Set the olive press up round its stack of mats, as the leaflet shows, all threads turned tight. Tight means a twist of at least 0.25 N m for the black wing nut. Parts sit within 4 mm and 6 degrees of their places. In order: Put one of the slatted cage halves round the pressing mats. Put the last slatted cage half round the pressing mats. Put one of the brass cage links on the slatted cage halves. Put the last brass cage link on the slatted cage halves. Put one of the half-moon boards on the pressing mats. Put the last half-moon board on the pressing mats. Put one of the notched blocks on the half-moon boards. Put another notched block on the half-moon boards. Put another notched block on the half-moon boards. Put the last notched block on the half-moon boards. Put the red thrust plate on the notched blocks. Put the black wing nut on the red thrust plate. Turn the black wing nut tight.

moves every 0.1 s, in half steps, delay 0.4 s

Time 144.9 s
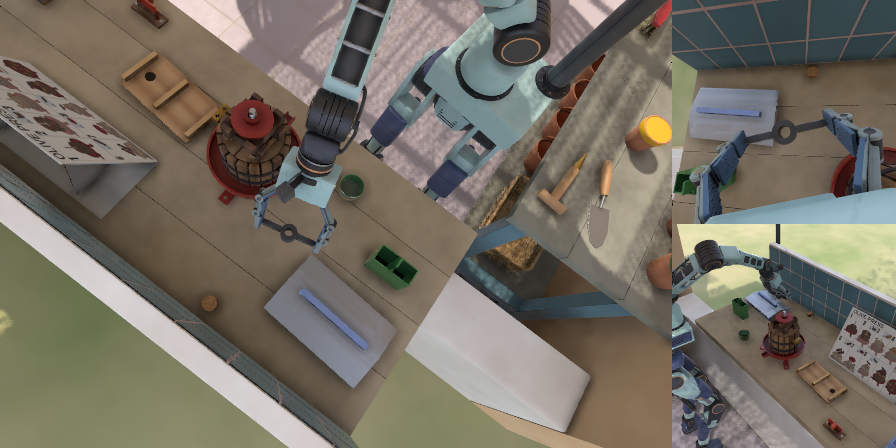C573 R507699302481587454407500538115e557600408

R457446614e531512578
R457450610e529512567
R461460600e525516556
R468470587e520516545
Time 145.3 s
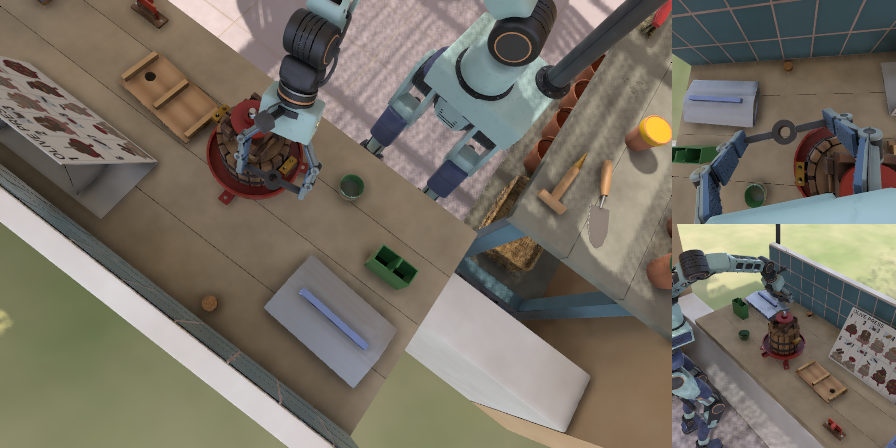C573 R499687326481587454407500538115e563601428

R478490557e510514531
R489506526e501510515
R494510509500500502500e501504504
hold
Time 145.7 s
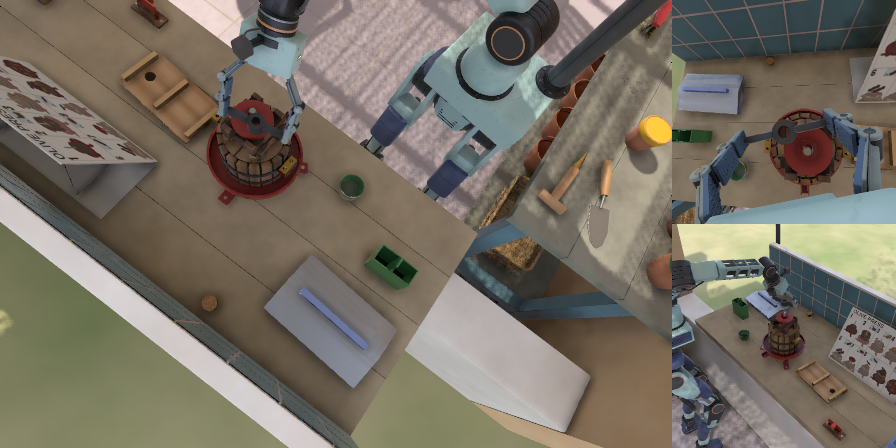C573 R491678349481587454407500538115e568604440

hold
hold
hold
R502502500
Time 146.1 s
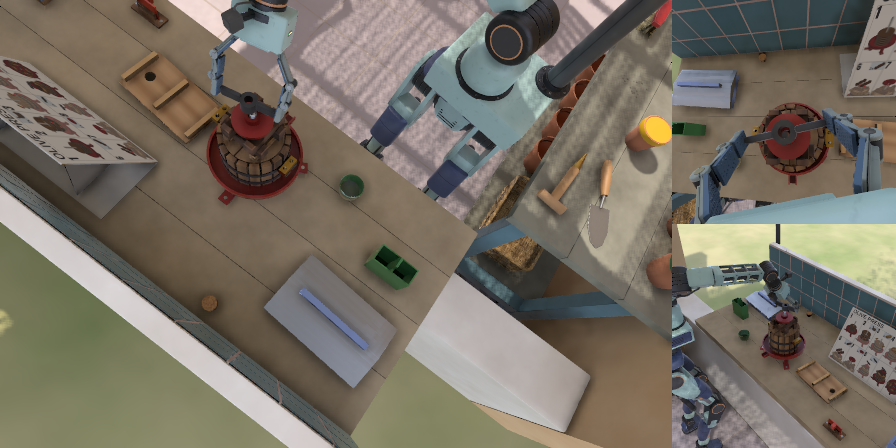C573 R488679355481587454407500538115e569605442

R504504501500498500500
R506506501498498502500
R506506499498498502500
R506506499
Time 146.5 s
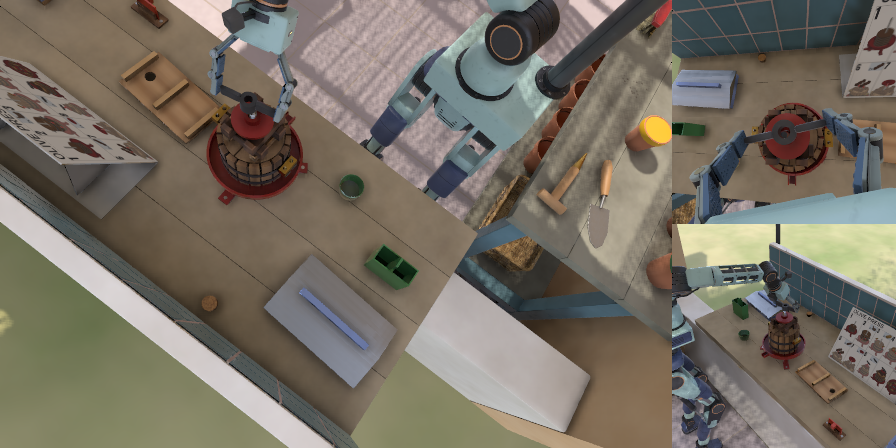C573 R489679355481587454407500538115e569605442

R504508499500498500500
R502508500
R502508500
R502508500
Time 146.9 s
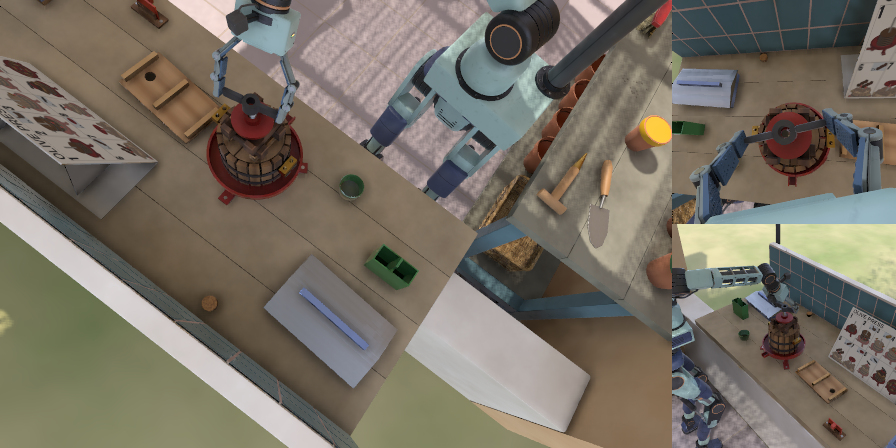C573 R490681354481586453407499536115e569606444

R500508500
R500498500
hold
hold
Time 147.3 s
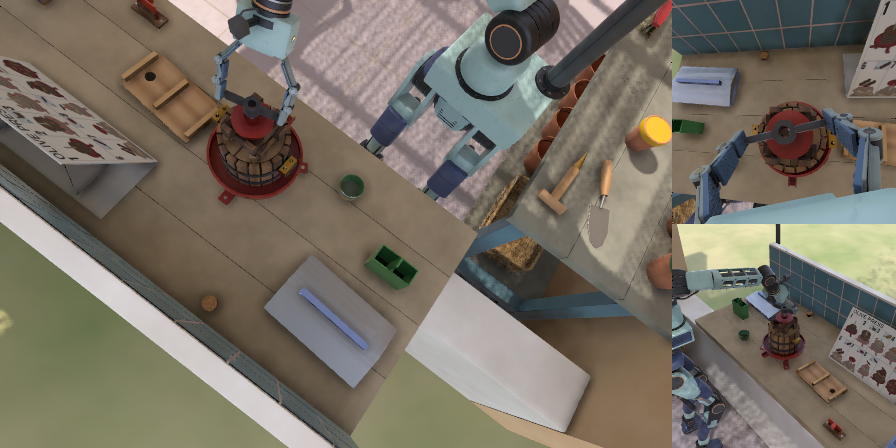C573 R490683354481586453407499536115e569607444

hold
hold
hold
R500498502500502502500
R500498502500512502500
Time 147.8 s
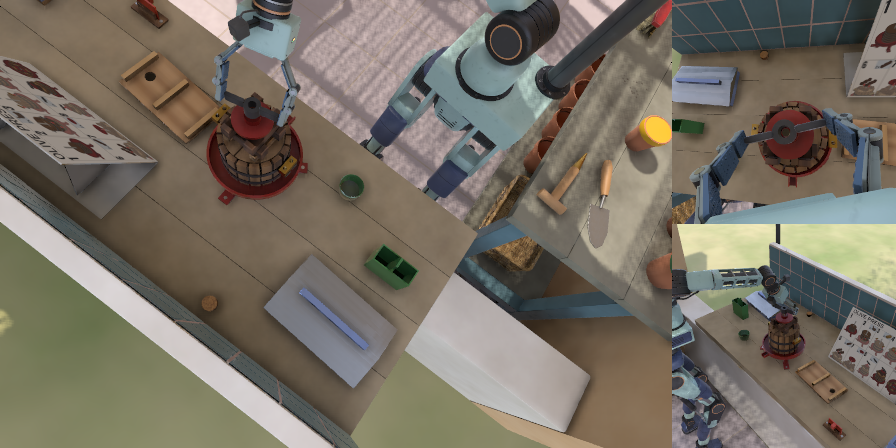C573 R490683354481586453407500536115e569607444

R500498502500526502500
R498498502500540502500
R498498502500552502500
R498498502500556502500
R498498500500556500500
R498500500500556500500
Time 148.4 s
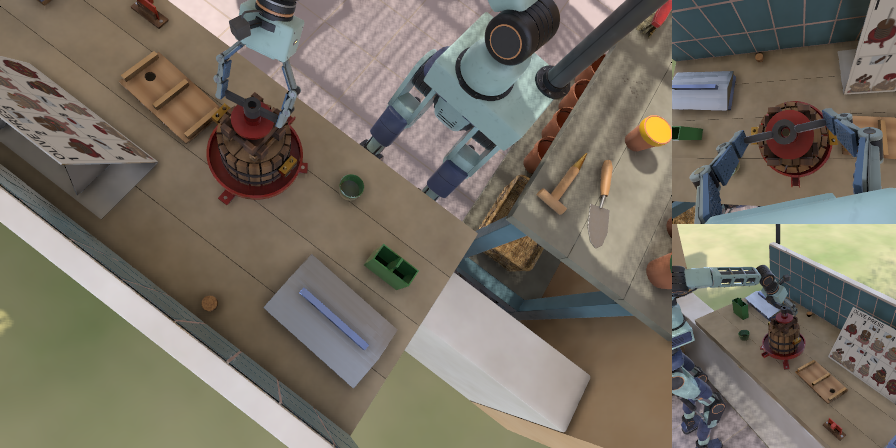C573 R490683355475586455412500548115e573600440

R500500500500556500500
R500500500500558500500
R500500500500558498500
R500500500500558498500
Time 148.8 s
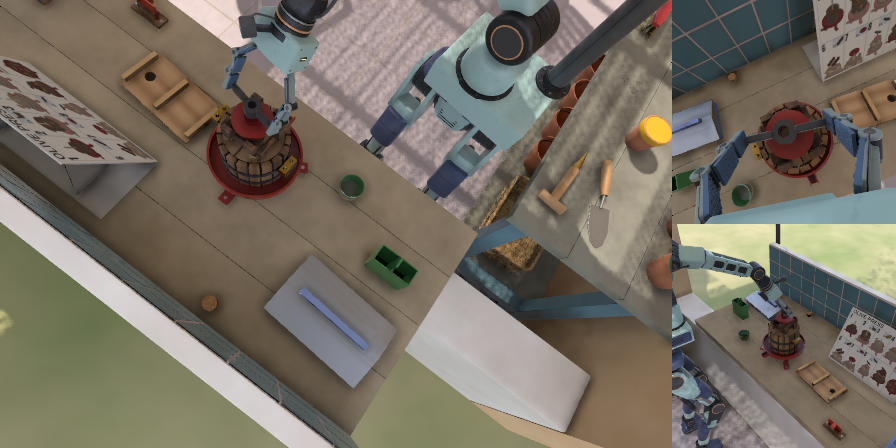C573 R490683355460586467436500577115e580587427

R500500500500556500500
R500500500498546500500
R500500500498532500500
R500500500498516500500
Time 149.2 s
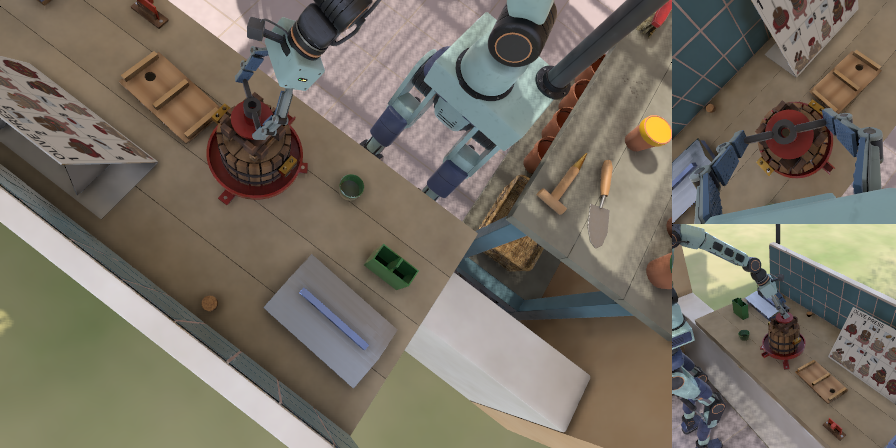C573 R490683355449585487474500597115e588577404

hold
hold
R500500500498500498521
hold
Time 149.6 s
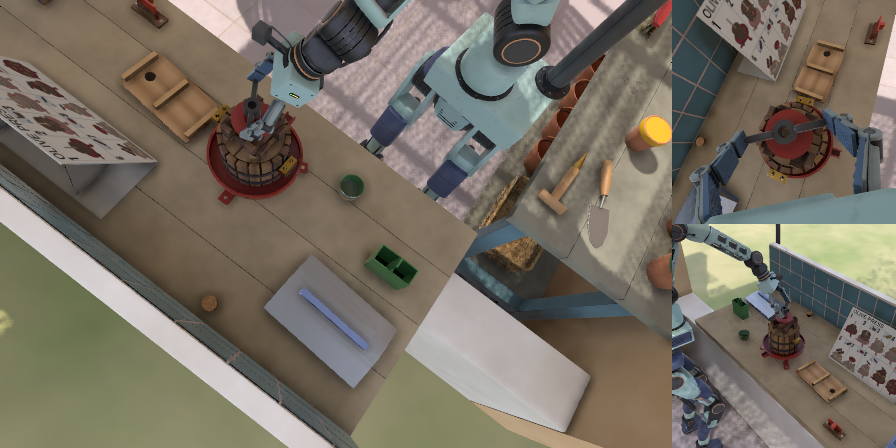C573 R490683355448585505509500600115e587576394

hold
R502502500500500500500
hold
R500502500501488496500
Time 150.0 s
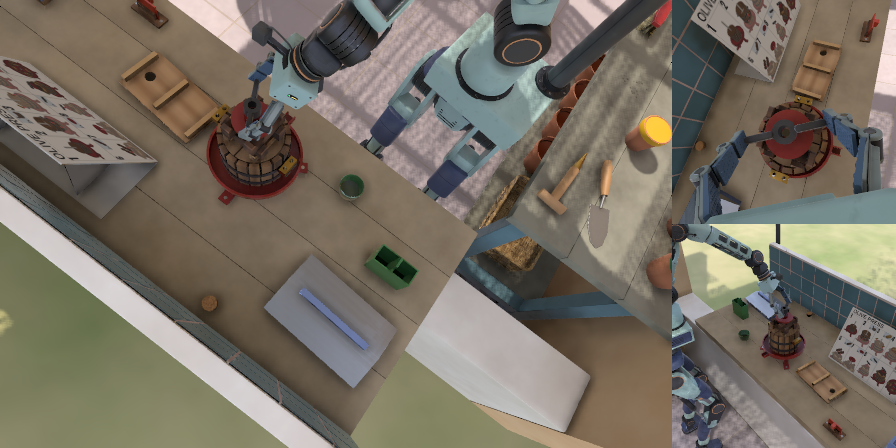C573 R490683355448585506510500599118e587576394

R500500500500474492500
R500498500499460485500
R500498498502448482500
R500500498504442480500
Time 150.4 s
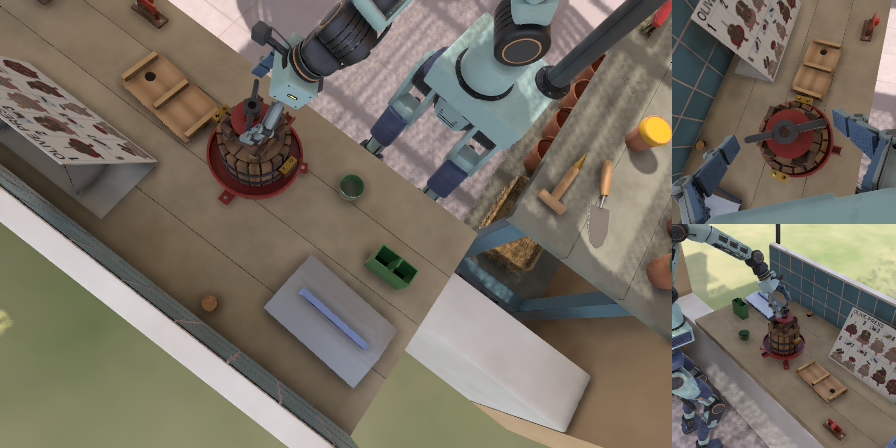C573 R490683355449586505509500600137e587577395

R500500498506438479500
R500498500508436481500
R500498500510436482500
R502500500513438484500
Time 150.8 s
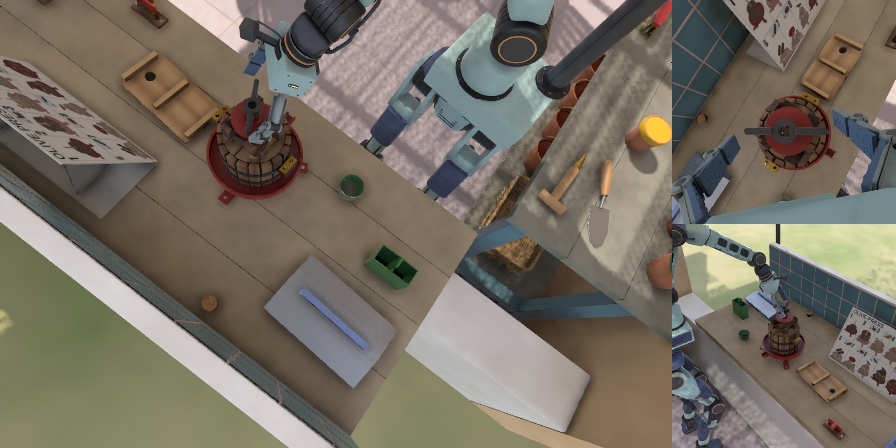C573 R490683355459591491477499597137e582580407

R502500498515438485500
R502500498517436487500
R502500500518438489500
R500500500520442492500
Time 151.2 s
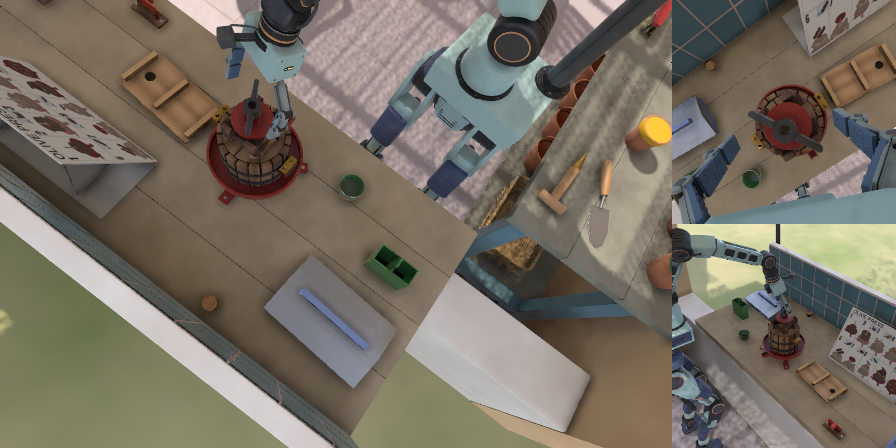C573 R490682355477596483440500580137e573587416

R500498502520448494500
R500500502515460497500
R500500500508474500500
R500500500504488501500
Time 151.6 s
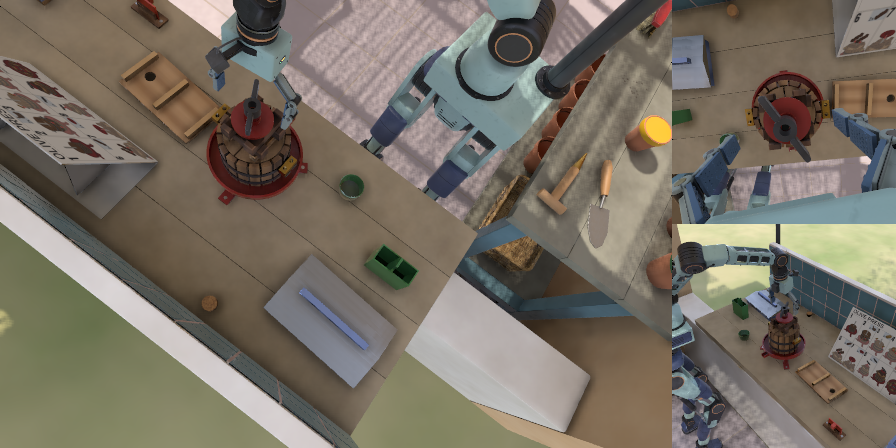C573 R491682355494599489410500544137e562596416

R500498500502496500500
hold
R500500500
R503502505500500500476
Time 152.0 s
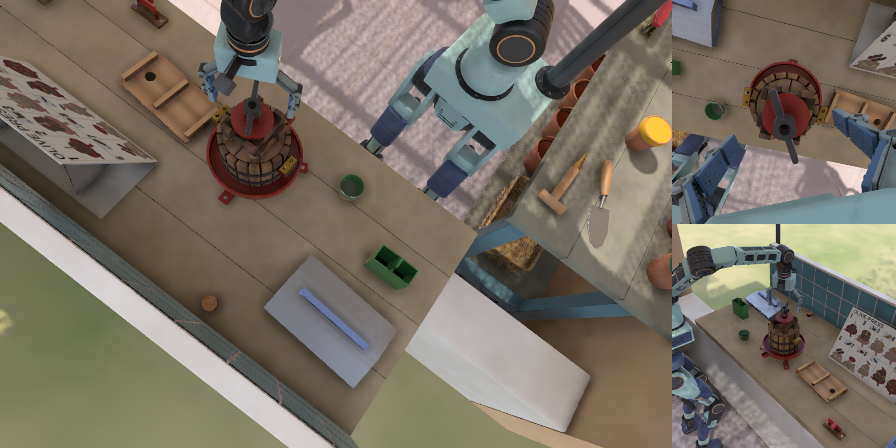C573 R490682355499600499401499513137e557600412

R523510525
R546518546
R560512545
R564504525
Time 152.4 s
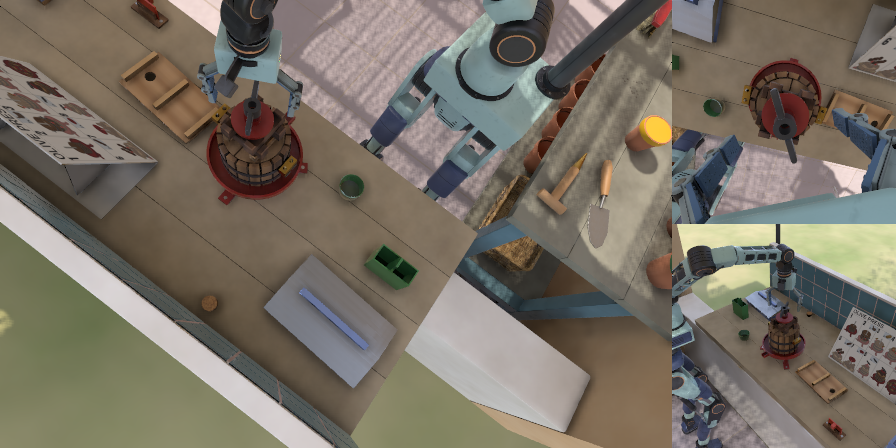C573 R490682355499600500401499512136e557600412

R568500506
R570500488
R564500458
R544500431
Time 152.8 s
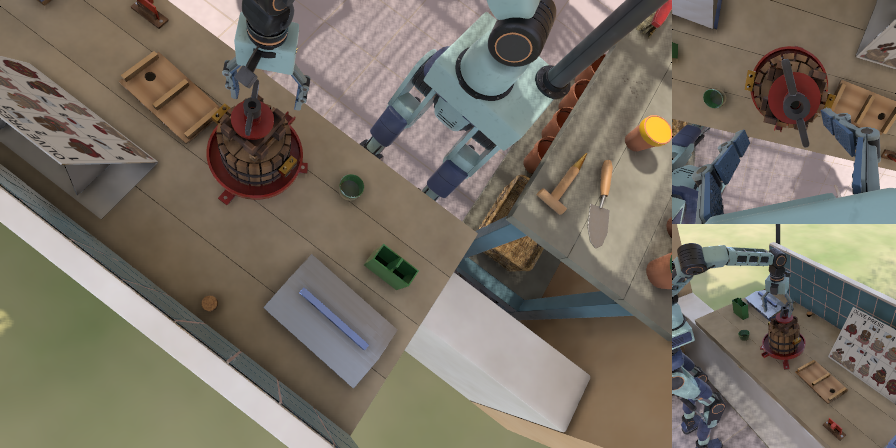C573 R501684363499600500401499512112e567593420

R510502418500502498500
R473502423
R441502447
R421502476
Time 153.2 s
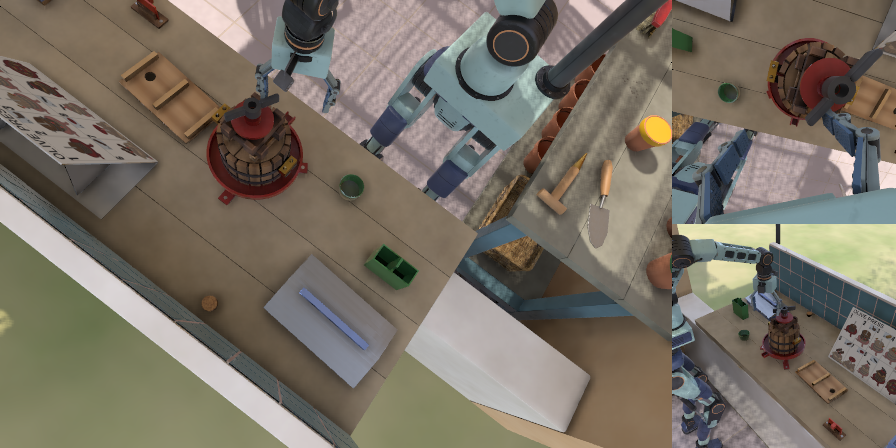C573 R514685358499600500401499512113e572588417

R421502517
R434502552
R468502577500502502500
R503502584
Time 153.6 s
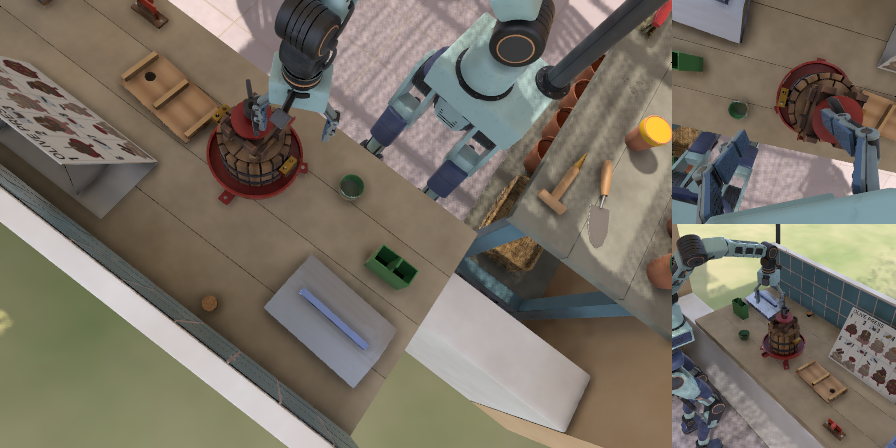C573 R509685345500600500401500513112e564593410

R543500568
R569500541500502500500e557462542
R579500502
R574502466
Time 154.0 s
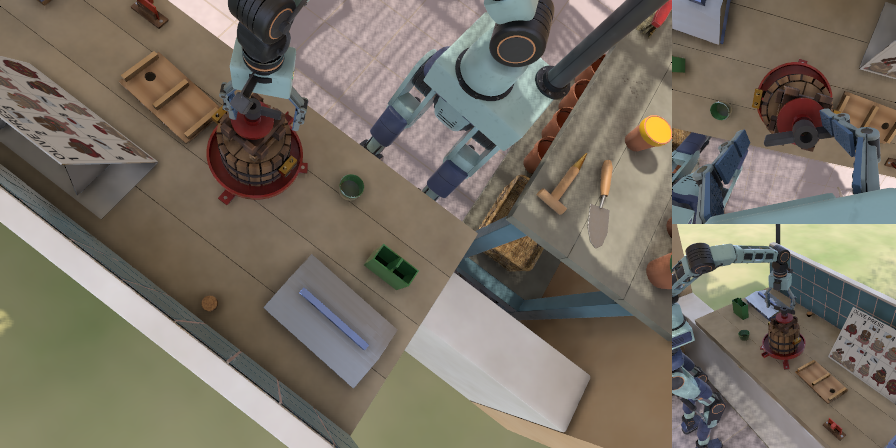C573 R496685356500600500401500513112e561597415

R550502435
R519500418
R477500424500502498500
R445502438
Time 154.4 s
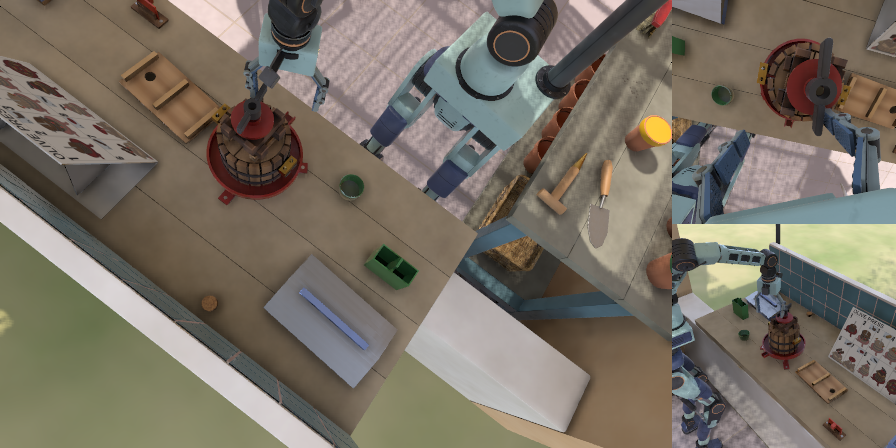C573 R511686361499600499401499514113e572589419

R424502472498500500500
R420502512
R437502550498500502500
R460502576
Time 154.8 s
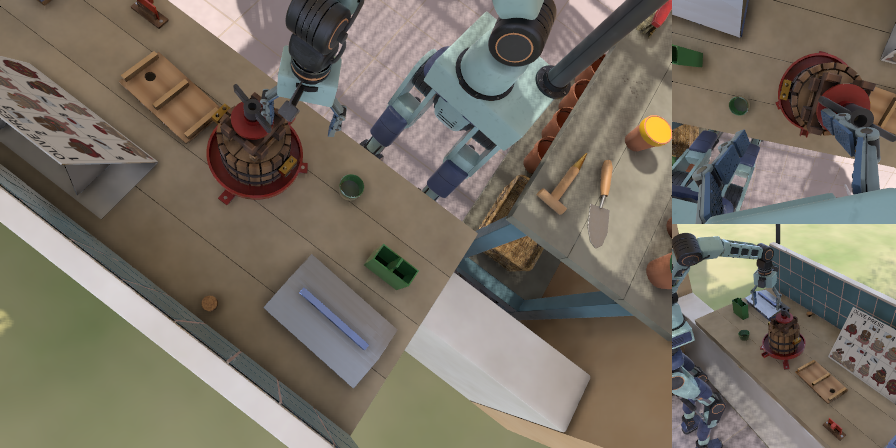C573 R513686347499600501401499515112e567591412

R500502582500502502500
R536502573
R567500542
R580500508
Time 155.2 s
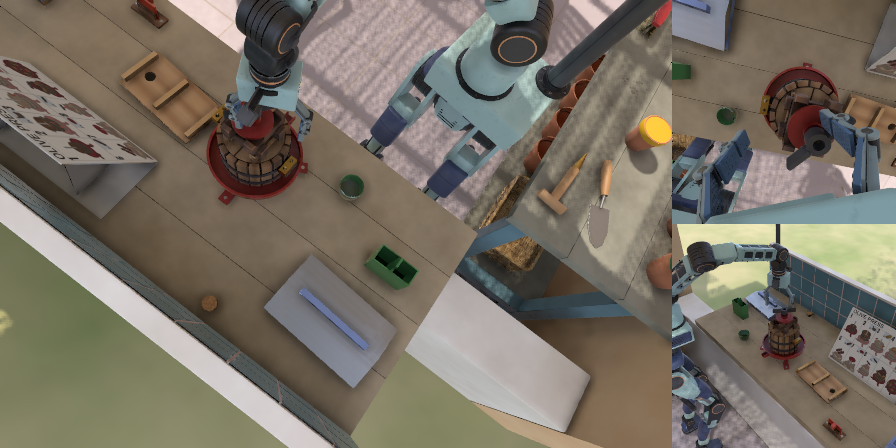C573 R497686350500600500401500515112e559598412

R574500468500502498500
R557500440
R518500420
R484502419
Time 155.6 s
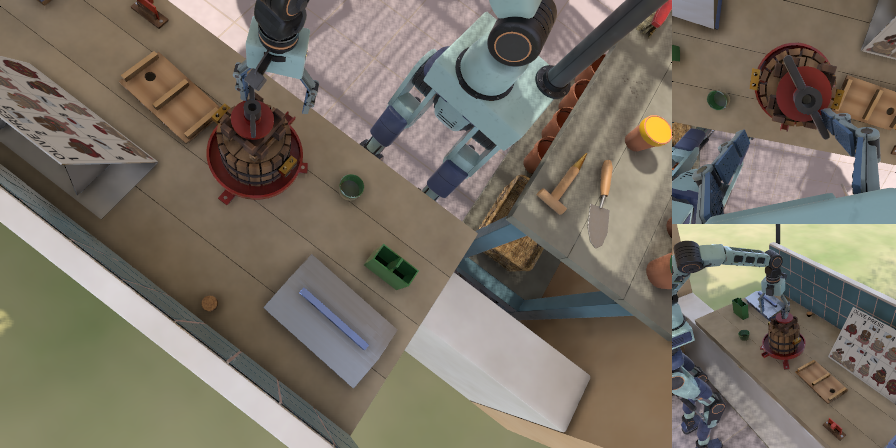C573 R506687362499600499401499516113e570591420

R447502438500502500500
R424502470
R420502510
R432502543
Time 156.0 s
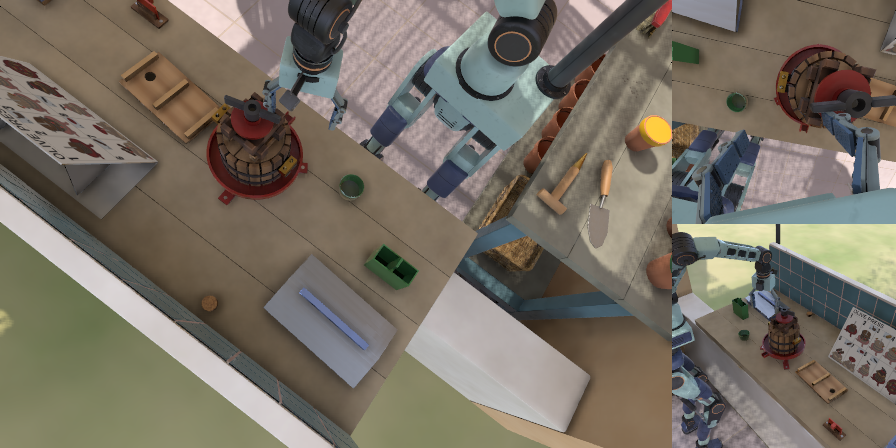C573 R514687349499600500401499517112e567591412

R459502571
R496502583
R536502573500502500500
R563500550
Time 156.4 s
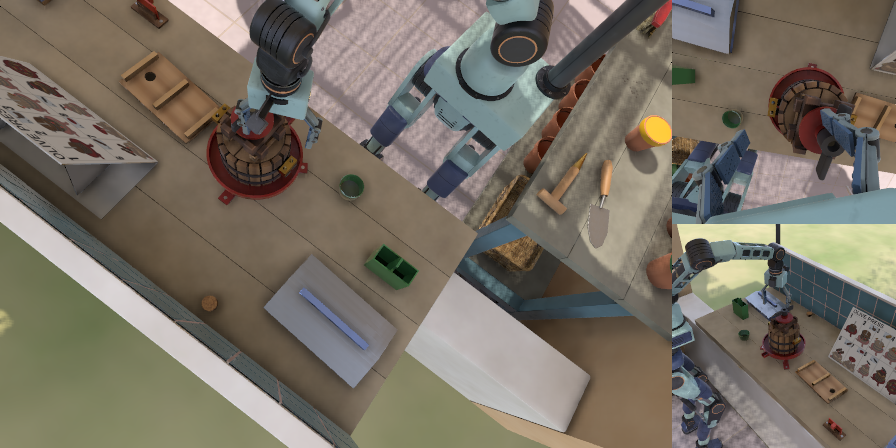C573 R499687345500600500402500518112e558598408

R579500512500502500500
R579500475
R557500440
R526502422
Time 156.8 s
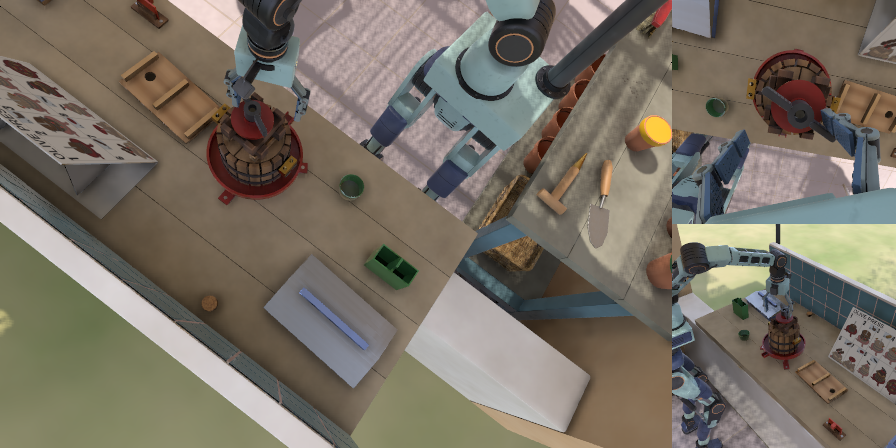C573 R501687361499600499402500518113e566593418

R491502423500502498500
R468500438
R457500461
R461502480
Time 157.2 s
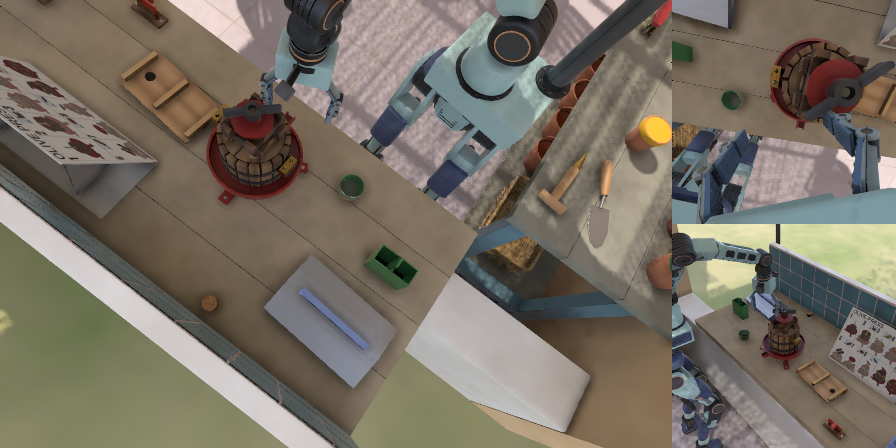C573 R515688354499600499402499519113e570589414

R477502491
R497500495
R515500478
R520500459
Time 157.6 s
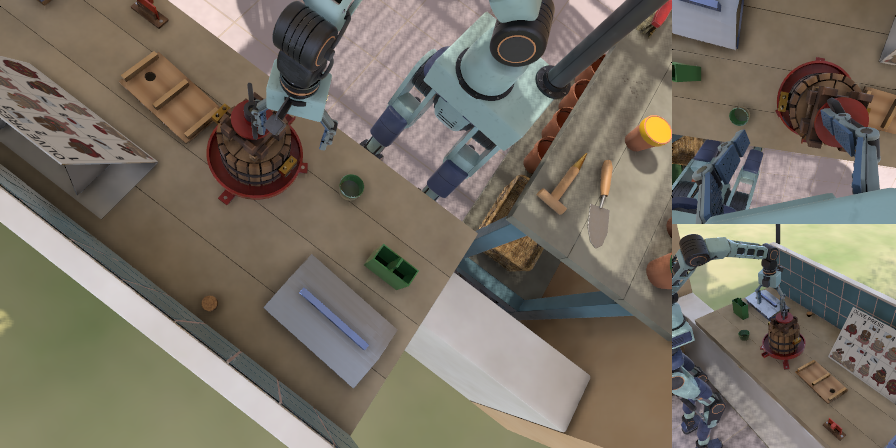C573 R508688342500600500402500520112e562594407

R504500448
R479500453
R443500480
R419500506
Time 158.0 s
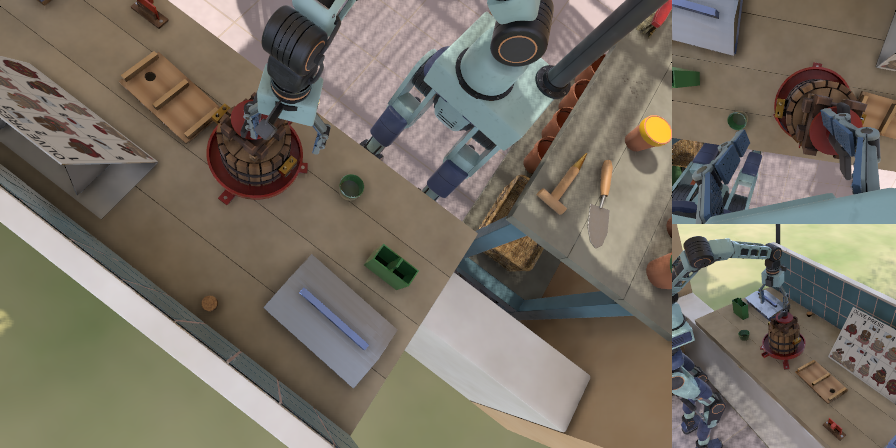C573 R508688339500600499402500520113e561594404

R443500511
R481502504
hold
hold
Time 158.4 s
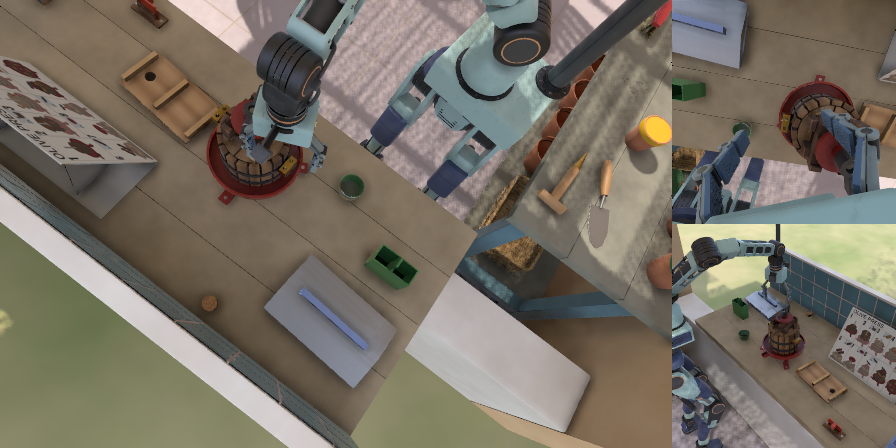C573 R501688332500600500402500520113e554601398

R474494546
R454488589
R466488609
R492490598
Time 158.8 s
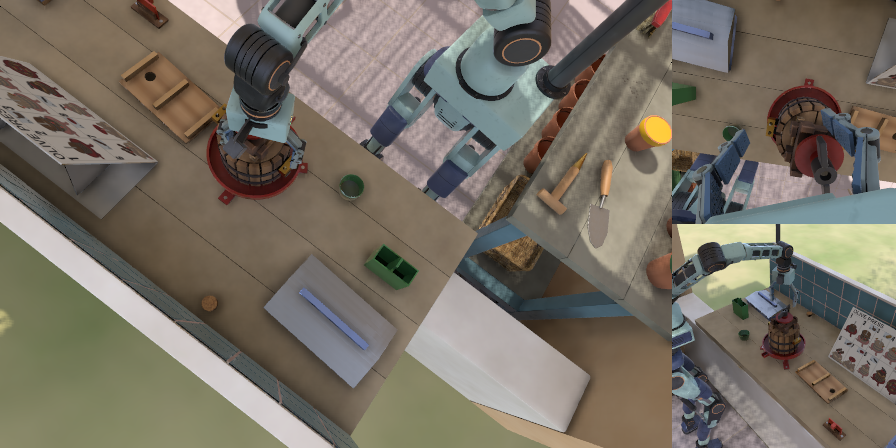C573 R496688333500600499402500520113e553602398

R505492558
hold
hold
hold
